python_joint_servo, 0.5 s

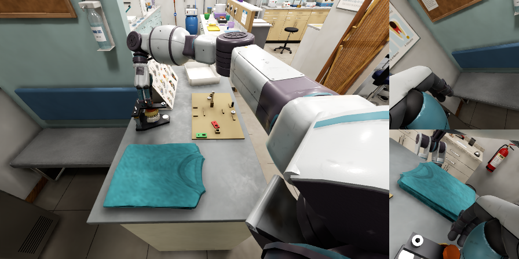R joints 111 44 -94 60 125 -101 -114, 766 -361 145, 1 0 -100, -67 74 -1, 40, tips 21 28 153, 34 88 154, 9 88 154. L joints 106 39 -45 106 61 -110 49, 721 175 466, 0 0 -100, -100 0 0, 119, tips 22 14 152, 30 -130 154, 6 -130 154. Torso joints 488. Base. Head -47 45. Camera 167 -59 574, 48 -51 -71, -73 -68 0
right.servo_j([1.929, 0.771, -1.634, 1.050, 2.176, -1.769, -1.994])
right.gripper.move(0.040)
right.move_thumb(0.021, 0.028, 0.153)
right.move_index(0.034, 0.088, 0.154)
right.move_middle(0.009, 0.088, 0.154)
left.servo_j([1.843, 0.675, -0.787, 1.850, 1.057, -1.924, 0.848])
left.gripper.move(0.119)
left.move_thumb(0.022, 0.014, 0.152)
left.move_index(0.030, -0.130, 0.154)
left.move_middle(0.006, -0.130, 0.154)
torso.move(0.488)
base.move(0.000, 0.000, 0.000)
head.move(-0.818, 0.794)

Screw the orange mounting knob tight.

right.servo_j([1.923, 0.764, -1.636, 1.039, 2.171, -1.773, -1.997])
right.gripper.move(0.039)
